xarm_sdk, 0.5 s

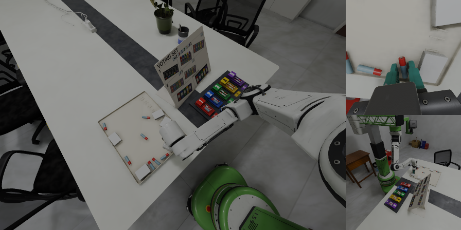R 578 78 23, 0 0 -100, 36 -93 0, 24. Base. Head -42 65. Camera 487 155 657, 31 -28 -91, -67 -74 0
arm.set_servo_cartesian([577.9, 78.0, 22.7, 179.8, -0.1, 21.0])
arm.set_gripper_position(221)
base.move(0.0, 0.0, 0.0)
head.move(-42.0, 65.1)

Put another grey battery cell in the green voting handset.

arm.set_servo_cartesian([578.6, 78.0, 20.7, 180.2, 0.2, 20.9])
arm.set_gripper_position(4)
base.move(-0.1, 0.0, 0.0)
head.move(-42.0, 65.0)
